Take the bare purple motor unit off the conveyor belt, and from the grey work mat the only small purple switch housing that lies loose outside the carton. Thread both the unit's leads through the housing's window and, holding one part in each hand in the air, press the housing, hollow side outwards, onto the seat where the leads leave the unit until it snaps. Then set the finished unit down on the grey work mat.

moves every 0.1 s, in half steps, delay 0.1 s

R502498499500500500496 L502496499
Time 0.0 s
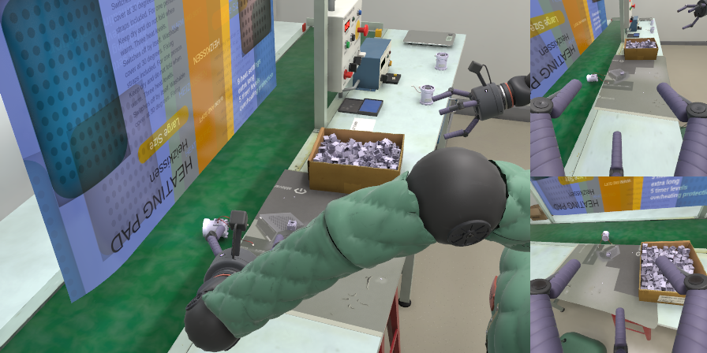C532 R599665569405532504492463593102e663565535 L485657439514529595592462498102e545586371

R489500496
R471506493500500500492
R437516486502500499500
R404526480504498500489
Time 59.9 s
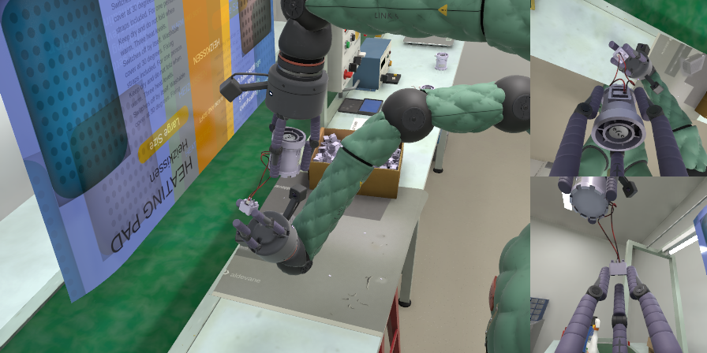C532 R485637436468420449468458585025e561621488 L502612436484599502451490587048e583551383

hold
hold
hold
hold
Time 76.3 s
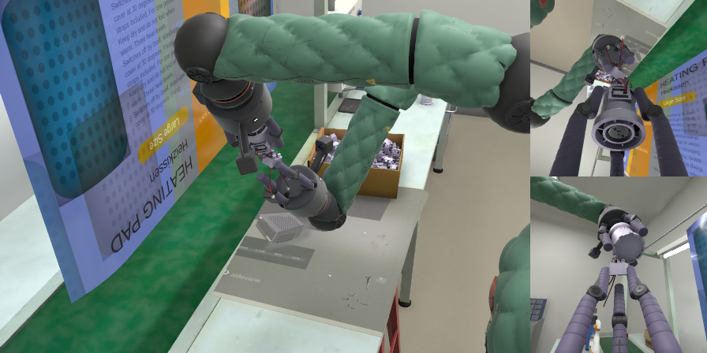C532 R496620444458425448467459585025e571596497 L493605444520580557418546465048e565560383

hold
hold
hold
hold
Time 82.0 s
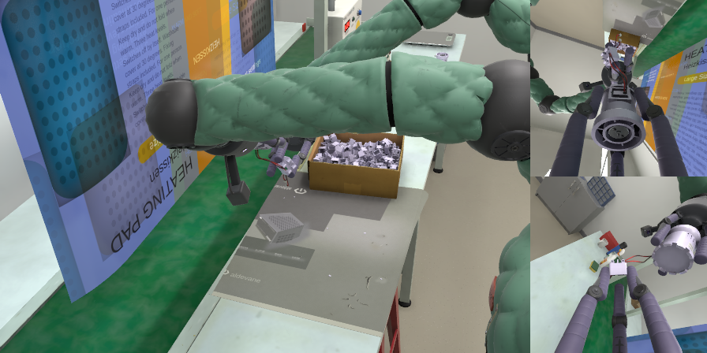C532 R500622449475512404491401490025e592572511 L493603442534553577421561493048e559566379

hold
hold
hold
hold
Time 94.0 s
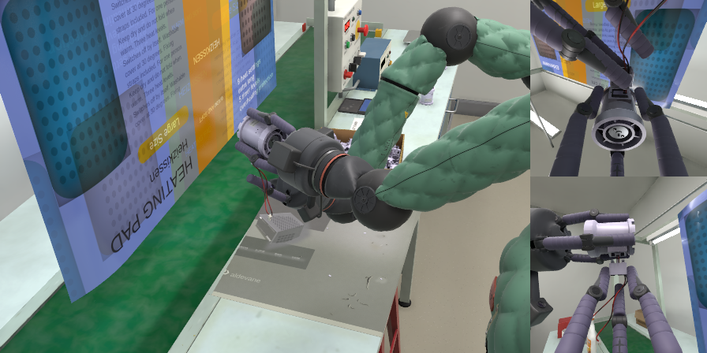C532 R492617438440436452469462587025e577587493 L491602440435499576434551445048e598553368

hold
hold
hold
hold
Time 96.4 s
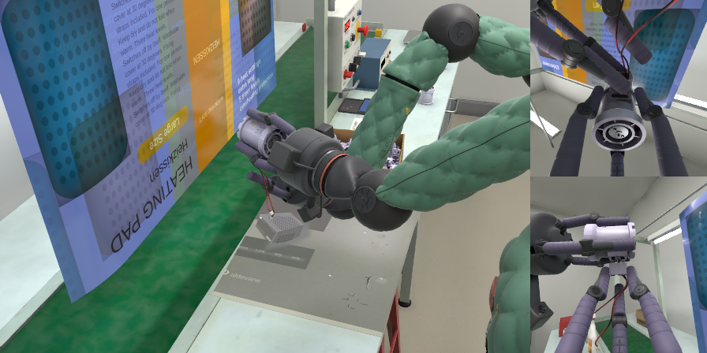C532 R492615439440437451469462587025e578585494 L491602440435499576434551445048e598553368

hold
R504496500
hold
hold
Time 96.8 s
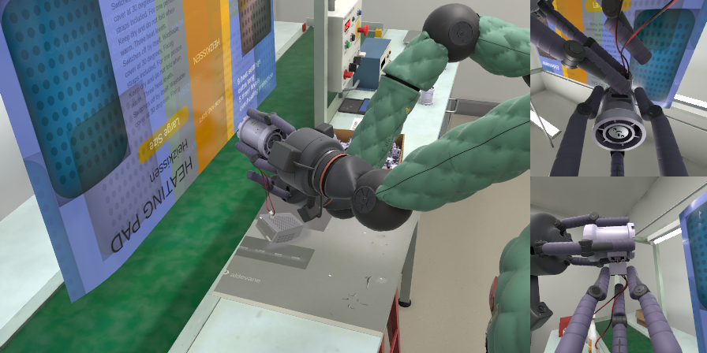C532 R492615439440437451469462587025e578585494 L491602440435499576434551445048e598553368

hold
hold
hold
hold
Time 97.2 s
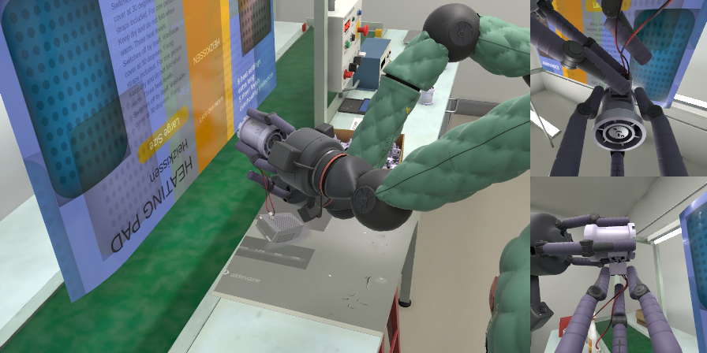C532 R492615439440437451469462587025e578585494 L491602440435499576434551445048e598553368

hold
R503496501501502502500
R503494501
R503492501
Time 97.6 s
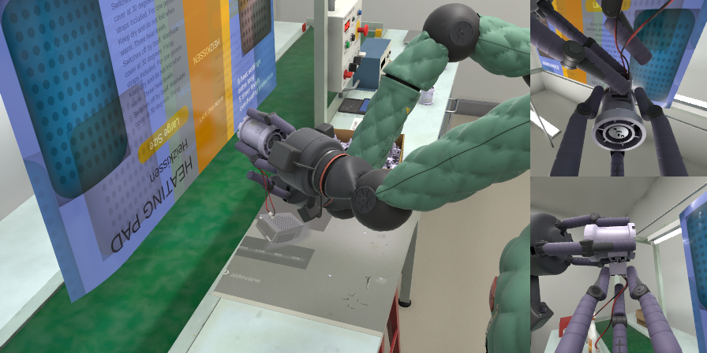C532 R492615439440437451469461587025e578585493 L491602440435499576434551445048e598553368

R503490501
hold
R505490502
hold
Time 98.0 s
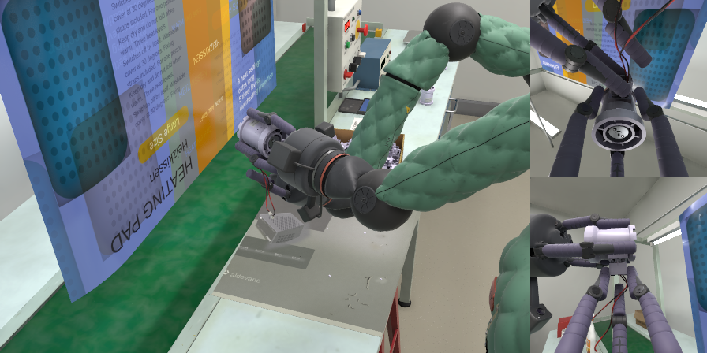C532 R492614438440437451470461587025e578585493 L491602440435499576434551445048e598553368

R503490503
hold
R503494501
hold
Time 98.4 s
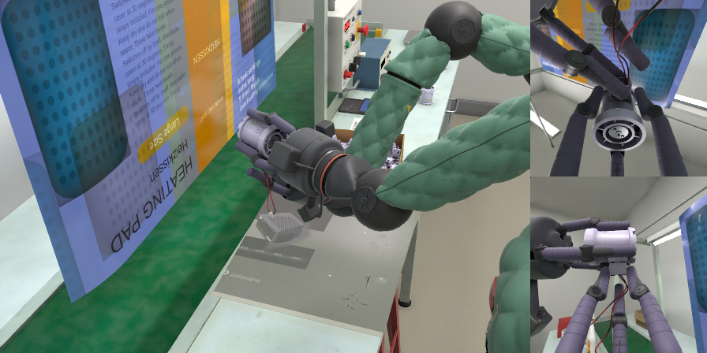C532 R492614439440437451470461587025e578584494 L491602440435499576434551445048e599553368

hold
hold
hold
hold
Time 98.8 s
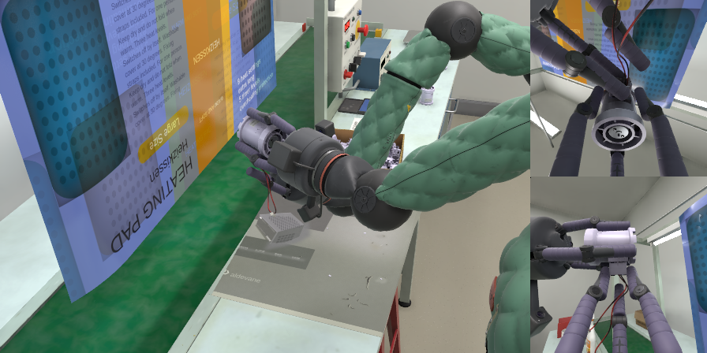C532 R492614439440437451470461587025e578584493 L491602440435499576434551445048e599553368

hold
hold
hold
hold
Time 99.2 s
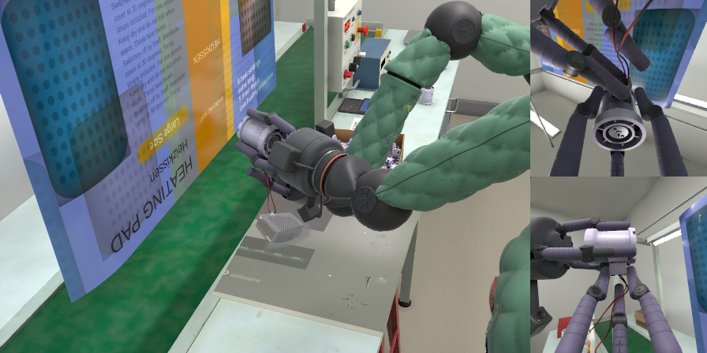C532 R492614439440437451470461587025e578584493 L491602440435499576434551445048e598553368

hold
hold
hold
R503490501
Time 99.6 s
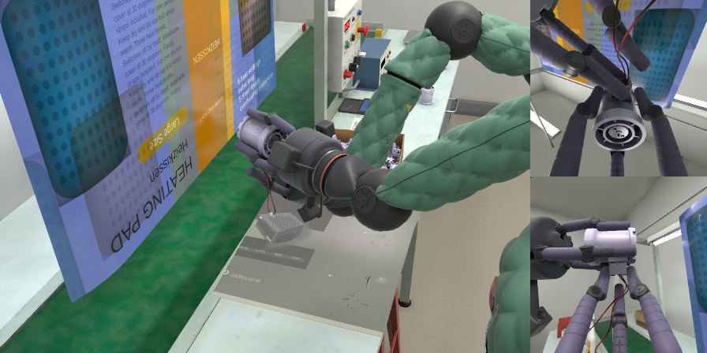C532 R492614439440437451470461587025e578584493 L491602440435499576434551445048e598553368

R503484501
R502478499
R502476499
R502472499
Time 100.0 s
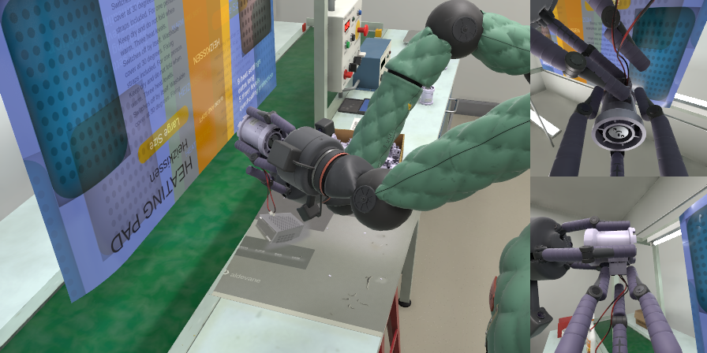C532 R492613438440437451469461587025e579583493 L491601440435498576434551445048e599553368

R500470500
R500468500
R500466500
R502466499
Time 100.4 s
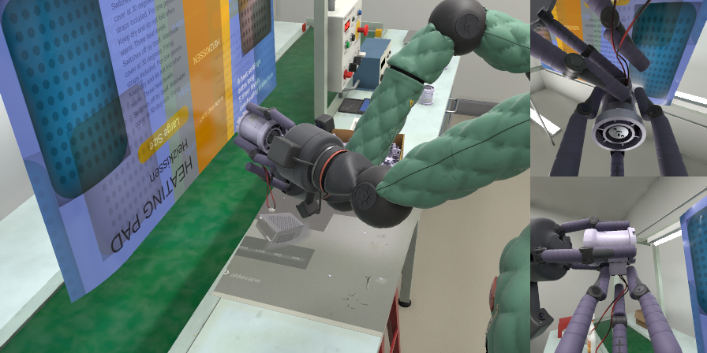C532 R492611438440438450469461587025e580582494 L491599440435497576433551445048e599553368

R502468499
R502472499
hold
hold
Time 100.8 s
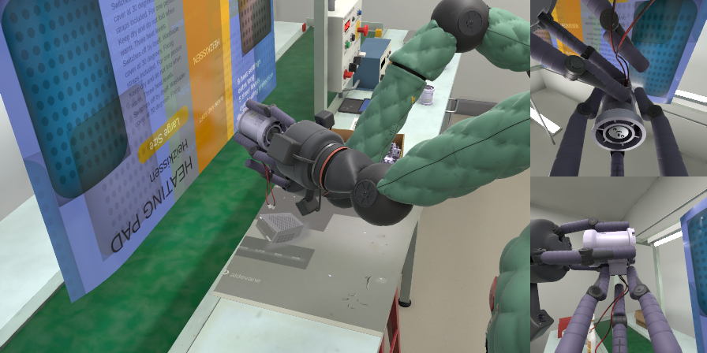C532 R492610438439438450469461587025e581581494 L491598440435497576433551445048e600553367

hold
hold
hold
R502482499
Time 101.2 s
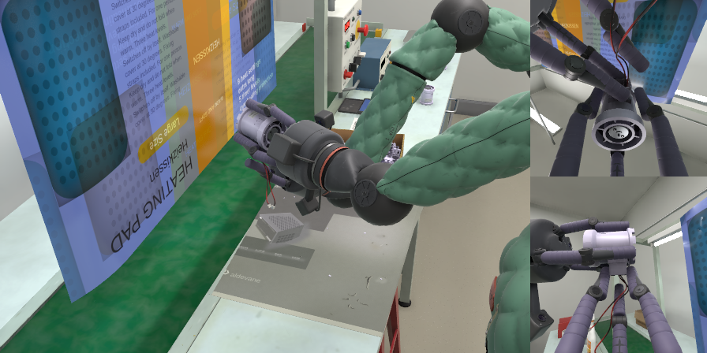C532 R492609438439438450469461587025e581581494 L491598440435497576433551445048e600553367

R503488501
R503494501
R503500501
R503504501
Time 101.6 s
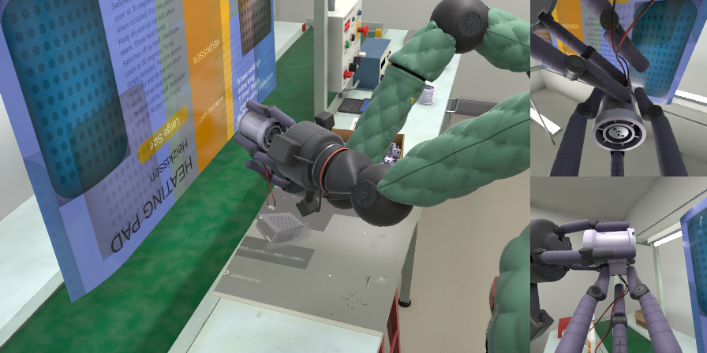C532 R492610438440438450469461587025e580582494 L491599440435497576433551445048e600553367

R503508501
R503510501 L503514503498500496500
R504510500
R504508500
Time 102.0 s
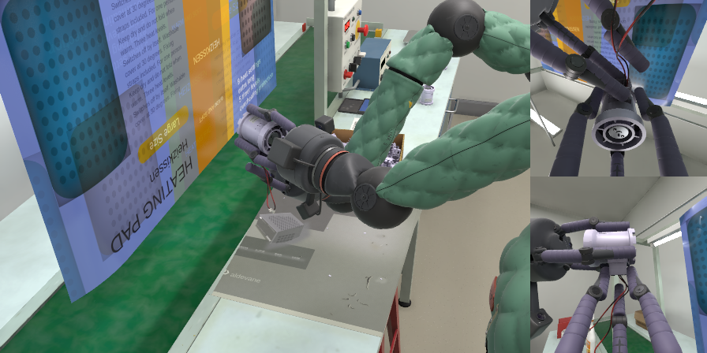C532 R492612438440437451469461587025e579583494 L491600440435498576434551445048e599553368

R504508500
hold
hold
hold
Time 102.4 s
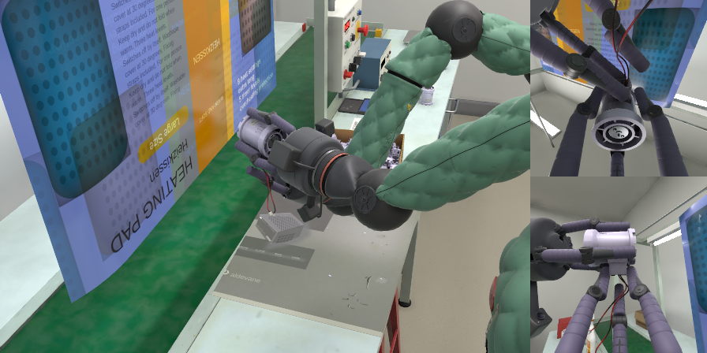C532 R492613438440437451470461587025e578584493 L491602440435499576434551445048e599553368

hold
hold
hold
R503500501500502500500
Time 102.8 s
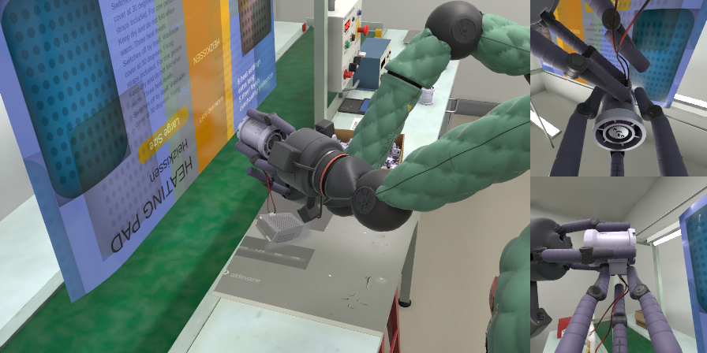C532 R492613438440437451470461587025e578584493 L491602440435499576434551445048e598553368

R505502502499502498500
hold
hold
hold
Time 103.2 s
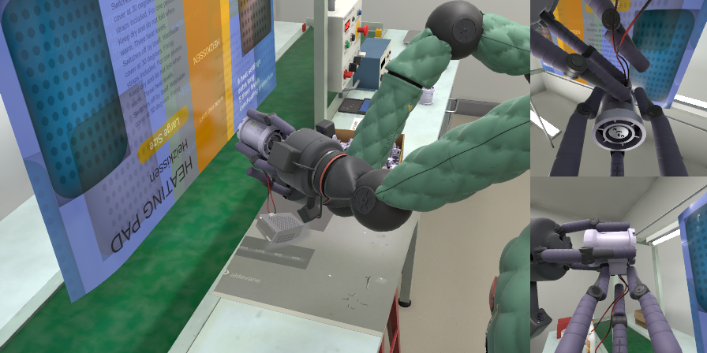C532 R492614438439437452470462587025e579584493 L491602440436499577434551445048e598553368

hold
R503496501
hold
hold
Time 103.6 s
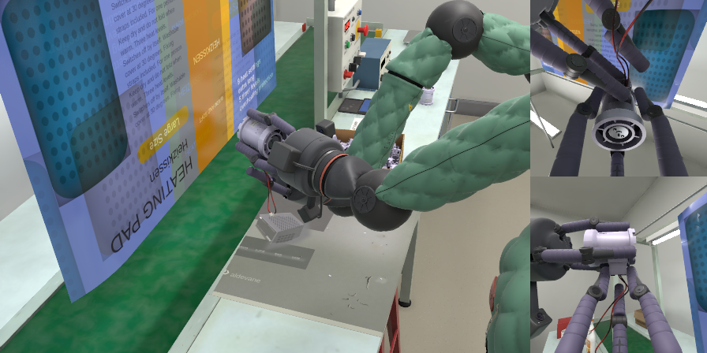C532 R492613438439437452470462587025e579584493 L491602440436499576434551445048e598553368

hold
R503496501
hold
hold
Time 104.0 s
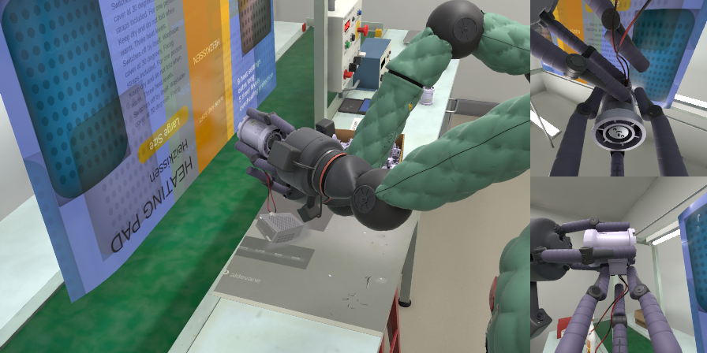C532 R492613438439437451470462587025e579584493 L491602440436499576434551445048e599553368

hold
hold
R503496503500500500510
hold
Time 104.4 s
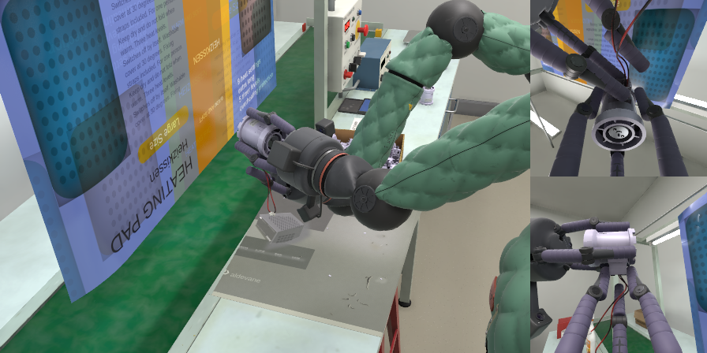C532 R492613438439437451470462587025e579584493 L491602440436499576434551445048e599553368

hold
hold
hold
hold
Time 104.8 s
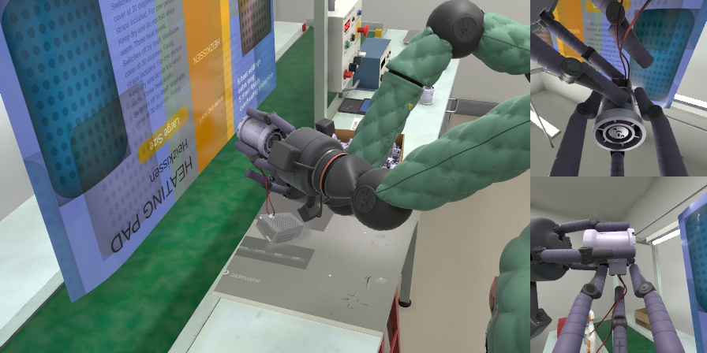C532 R492613439439437451470462587036e579583493 L491602440435499576434551445048e599553368

R509506505
R516522513
R535544526502498499500
R556564544504496498500
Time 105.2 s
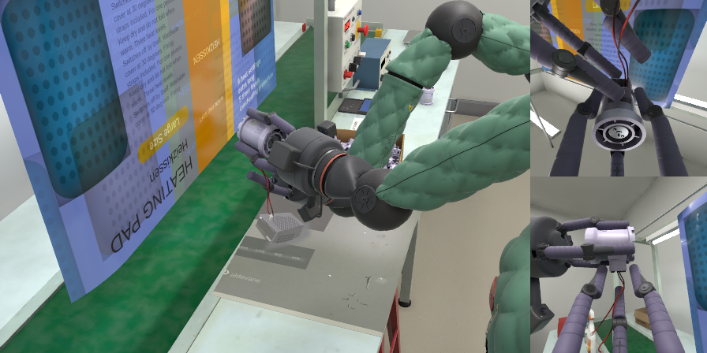C532 R493615440439437451470462587036e579584494 L491602440435499576434551445048e599553368

R580572550509484496500
R601570544514466492500
R615562529524448485500 L507498512
R621556513533436480500 L515500530499502498500
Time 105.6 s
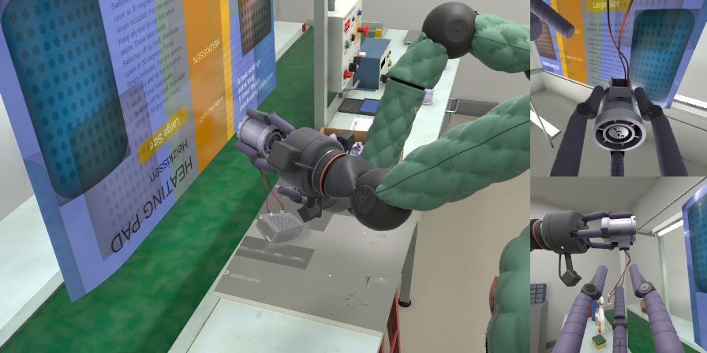C532 R506627447443442441459458581036e580587503 L491602440435499576434551445048e599553368

R621556509544432477500 L528510560496512495500
R620564512554432473500 L540528589492526491500
R613574525564440471500 L549550610486544482500
R607584541570450470500 L553570612478560475500
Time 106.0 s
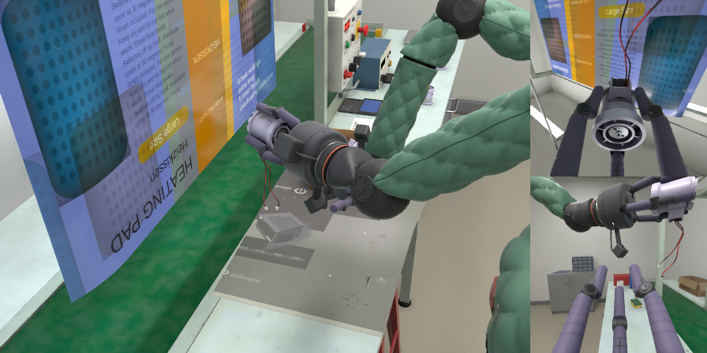C532 R528639448467472410424451543036e591581518 L497606453445505584430553451048e595553370

R595592559575462472500 L551588604470570470500
R585596577576470474500 L550602592460572467500
R574596592577480476500 L546614582454570468500
R564594608576488478500 L543622575446566471500
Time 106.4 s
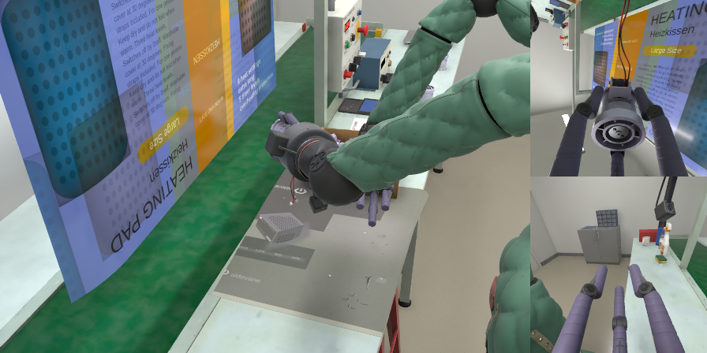C532 R541653457483510402412453511036e600576524 L504619468480526594424557468048e583555374

R554588621575494483500 L540628568441560475500
R543580632575500487500 L538632562436554482500
R537570641574504490500 L535636557432548488500
R529558649574510494500 L534638553429544496500
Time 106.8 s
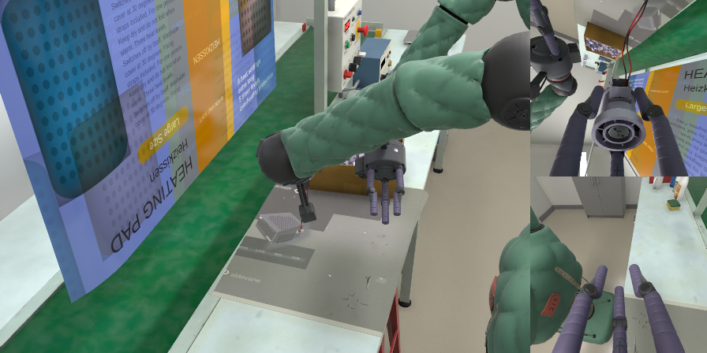C532 R550668477489550414408462490036e611570527 L510641480517557581423558475048e565561386

R522546654571512498500 L529640548428540505500
R516534659570516501500 L526640545428538515500
R510522661567518504500 L523640543430534525500
R507508664564518507500 L520638541433532535500
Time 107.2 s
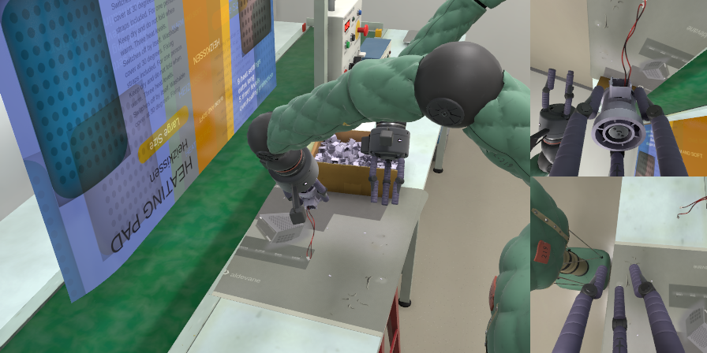C532 R554676502485579441406469484036e622564528 L515665488530584545415545473048e554570405

R505494663563520510500 L517634540440530543500
R503482660560520513500 L515628541449526548500
R502472647555518516500 L514622542461522545500
R501466628548516516500 L515618541475518537500
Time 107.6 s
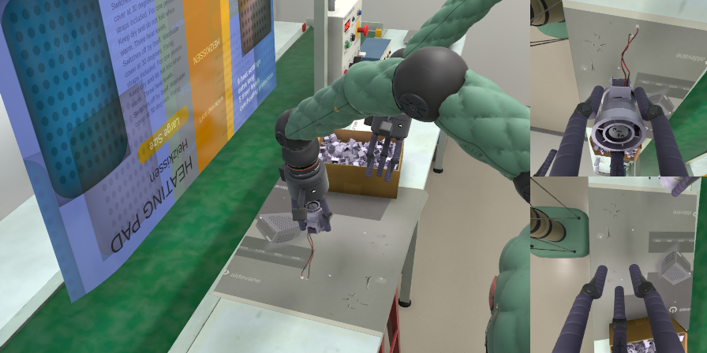C532 R555676529475593472406470484036e631560527 L518688496513599510404515478048e552579427

R499464605540512513500 L515612541487512525500
R497468580531510511500 L517606540
R497474554521506508500 L517594540
R499484529513504505500 L518586538
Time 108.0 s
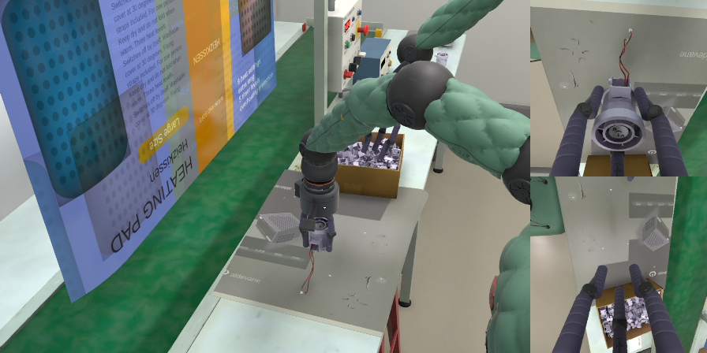C532 R556672546467594494407467483036e638557525 L520707503500600500401500483048e553590441

L517576534501500502500
L515568530
L514560527
L511552521
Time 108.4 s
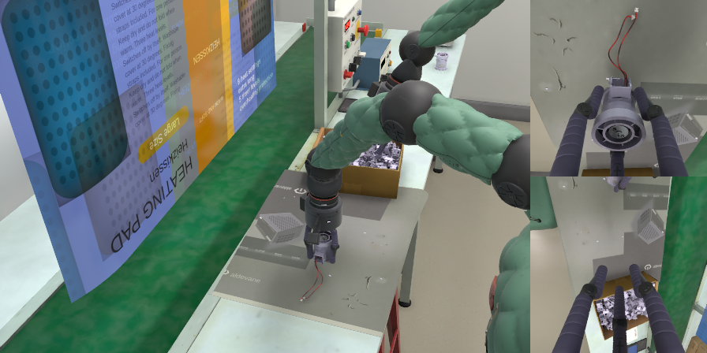C532 R555671548466594498408466483036e639557524 L523720509499600500401499483048e553601449

L509544516
L507536510
L504528505
L503520501
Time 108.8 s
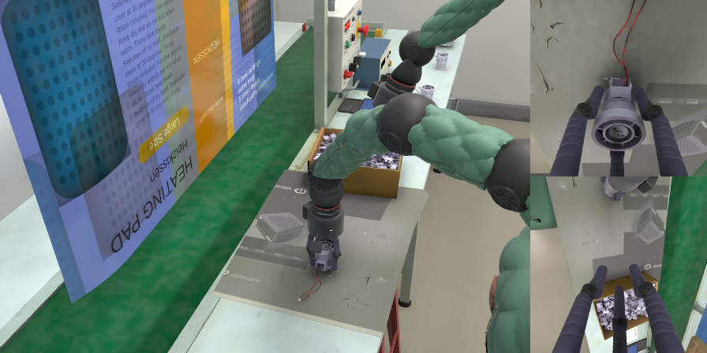C532 R555671548466594499408466483036e639557524 L524729513499600500401499483048e553609453

L502512499
R501496497
hold
hold
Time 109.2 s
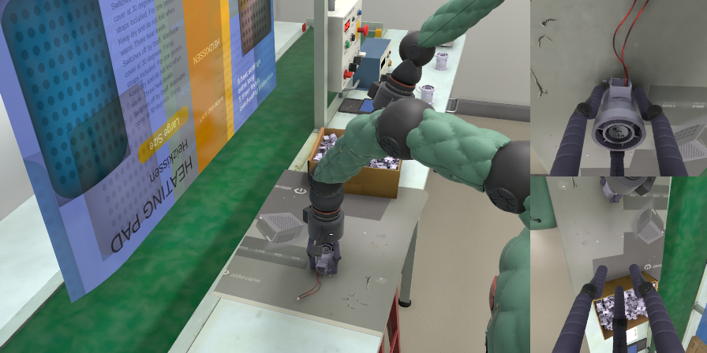C532 R555670548466594499408466483036e639557524 L524731513499600500401499483048e552610454

hold
hold
R500496496
R499496494
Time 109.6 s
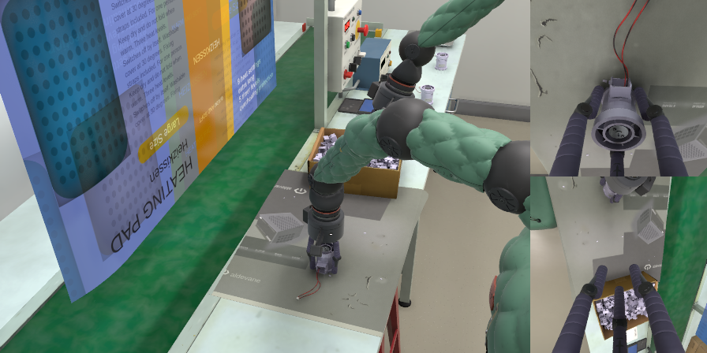C532 R555670548466594499408466483036e639557524 L524731513499600500401499483048e552610454

hold
hold
hold
hold
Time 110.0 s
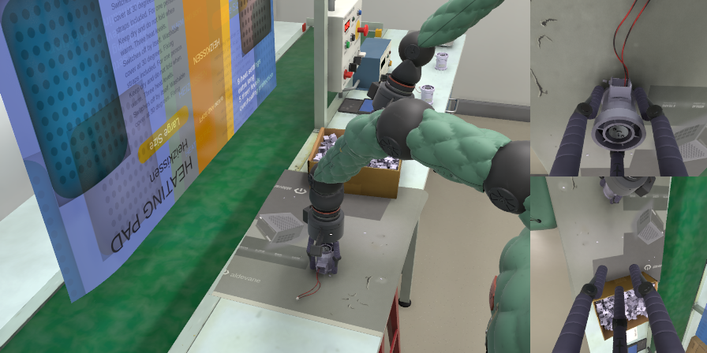C532 R555670548466594499408466483036e639557524 L524731513499600500401499483048e552610454

hold
hold
hold
hold
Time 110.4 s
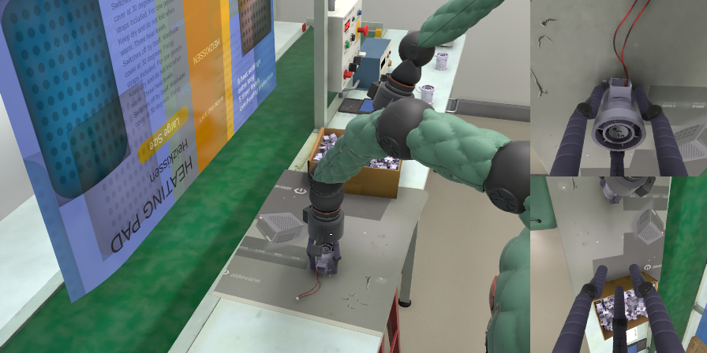C532 R555670548466594499408466483036e639557524 L524731513499600500401499483048e552610454

L501500497
L501500497500500500522
hold
hold
hold
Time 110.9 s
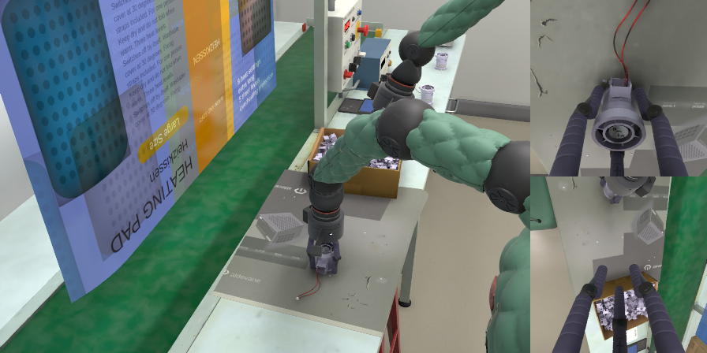C532 R555670548466594499408466483036e639557524 L524731513499600500401499483048e552611454

hold
hold
hold
hold
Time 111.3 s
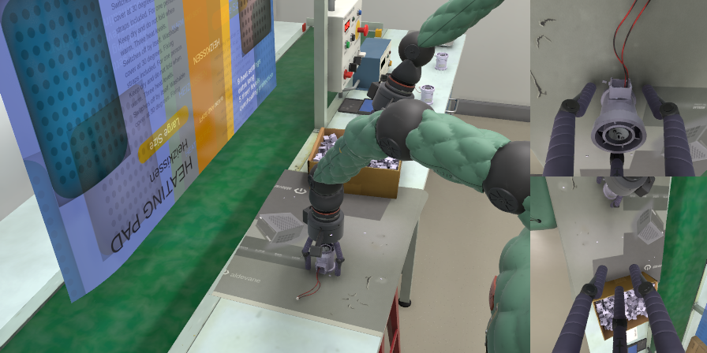C532 R555670548466594499408466483036e639557524 L524731513499600500401499483070e552611454

L501494497
L501478497
L501456497
L501422497
L503396497
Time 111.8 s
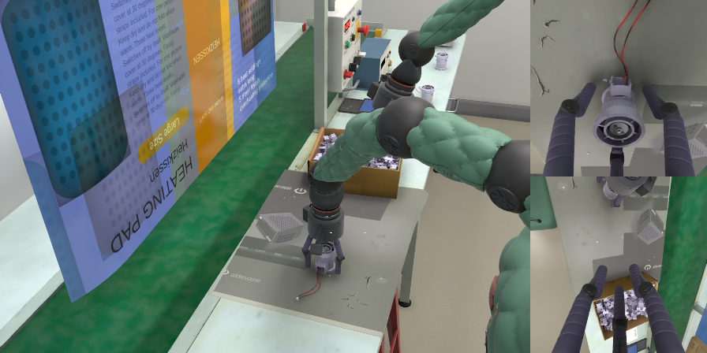C532 R555670548466594499408466483036e639557524 L524727513499600500401499483070e553606453

L506378493503500501500
L512372486505500502500
L517378478516500513500
L522388469528500525500
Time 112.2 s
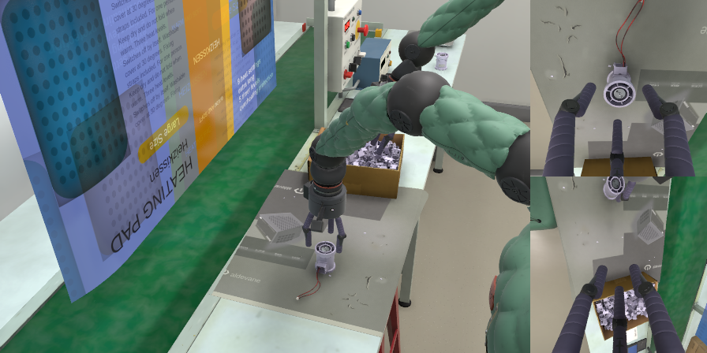C532 R555670548466594498408466483036e639557524 L525708512498600503401498483070e557590446

L529404461537500530500
L536416456537500530500e548400408
L537436458529500522500
L533456466519502514500
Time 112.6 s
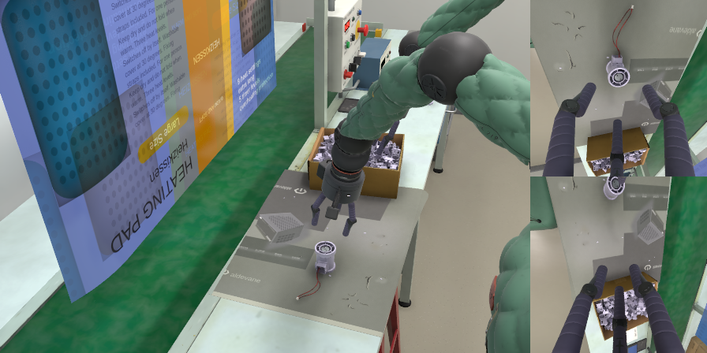C532 R555670548466594498408466483036e639557524 L528694506483597519403487482070e563576434

L523474477
hold
hold
hold
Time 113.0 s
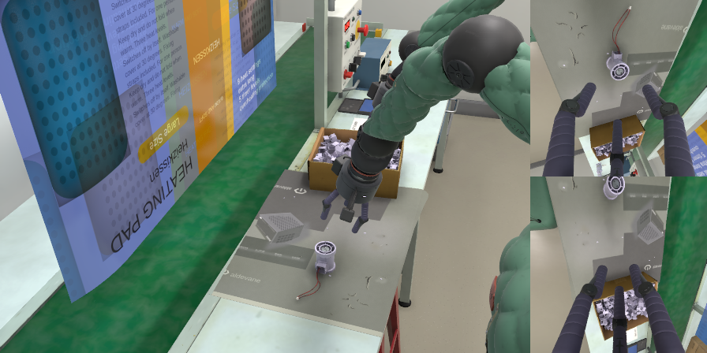C532 R555670548466594498408466483036e639557524 L533688502477593528403482481070e568570426

hold
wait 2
L500496496
L498496494
hold
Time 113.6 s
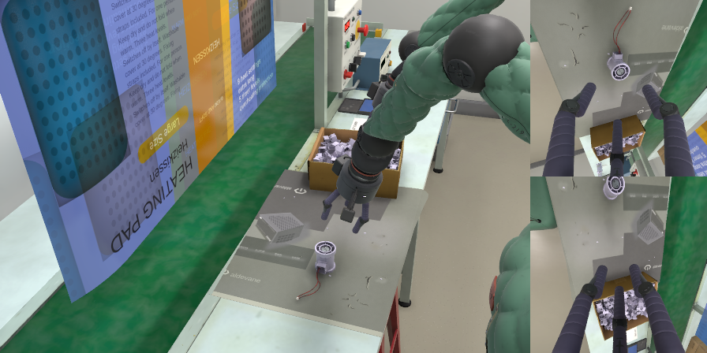C532 R555670548466594499408466483036e639557524 L533688502478594527403482481070e568570426

hold
hold
hold
hold
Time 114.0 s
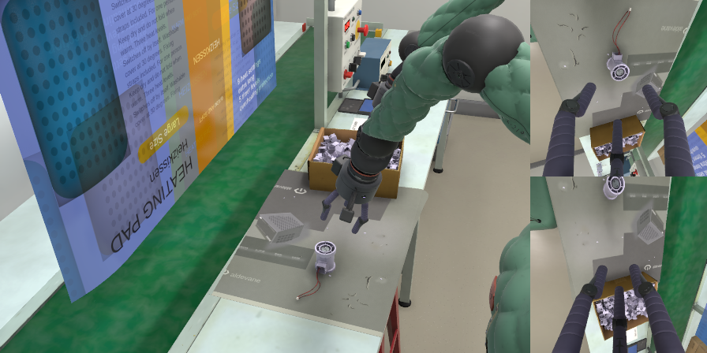C532 R555670548466594499408466483036e639557524 L532688502478594527403482481070e567569426

hold
hold
hold
hold
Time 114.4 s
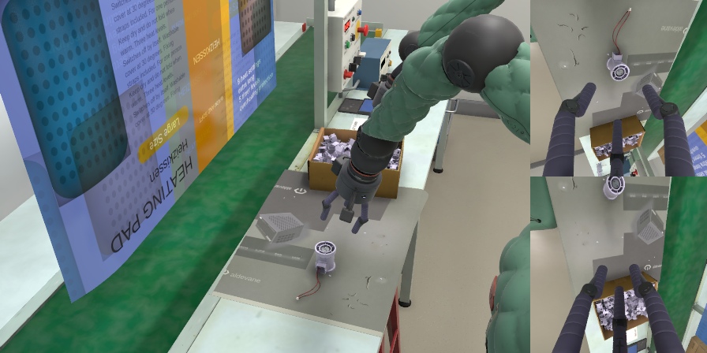C532 R555670548466594499408466483036e639557524 L532688502478594527403482481070e567569426

done
